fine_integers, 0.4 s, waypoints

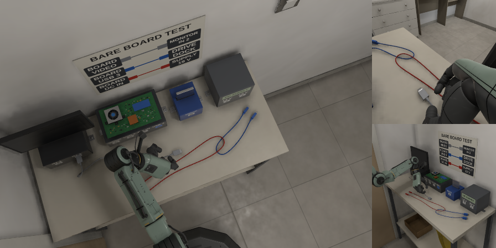R 609 -10 56, 44 -28 -85, -79 -58 -22, 16, tips 22 31 128, 23 80 130, 7 52 89, -13 48 80. Camera 354 -27 1418, 25 -7 -97, -28 -96 0
60941,-961,5589,26295,-14263,8440,1646,2247,3066,12847,2309,8024,13047,750,5220,8931,-1348,4835,7980

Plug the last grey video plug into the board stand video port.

60739,-3325,3627,24533,-13067,6545,1662,2249,3109,12824,2320,8148,13035,733,5227,8959,-1348,4838,8017
